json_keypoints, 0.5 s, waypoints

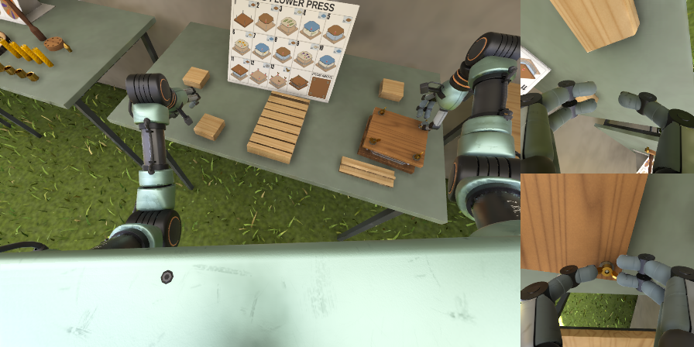R 556 -545 78, 0 0 -100, 97 -26 0, 21, tips 0 -20 130, 12 19 131, -12 18 130. L 634 231 86, 58 -1 -82, -47 82 -34, 24, tips 0 22 129, 12 -20 131, -12 -20 130. Base. Camera 117 -3 613, 45 -1 -89, -3 -100 0
{"right": {"points": [555.9, -545.1, 198.0, 536.2, -539.9, 78.0, 575.8, -550.6, 78.0], "thumb": [0.0, -19.6, 129.5], "index": [11.5, 18.5, 130.7], "middle": [-11.5, 18.4, 130.3]}, "left": {"points": [565.0, 231.7, 184.2, 623.8, 249.1, 78.7, 644.6, 213.1, 93.5], "thumb": [0.0, 21.5, 129.3], "index": [11.5, -19.9, 130.6], "middle": [-11.5, -19.6, 130.5]}, "base": [0.0, 0.0, 0.000]}

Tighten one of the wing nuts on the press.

{"right": {"points": [554.7, -544.5, 181.9, 534.2, -546.7, 61.9, 575.2, -542.0, 61.9], "thumb": [0.0, -19.7, 128.8], "index": [11.5, 19.0, 130.0], "middle": [-11.5, 18.3, 130.3]}, "left": {"points": [564.3, 232.5, 184.4, 623.0, 250.1, 78.9, 643.9, 213.7, 93.9], "index": [11.5, -20.0, 130.6], "middle": [-11.5, -19.9, 130.6]}}
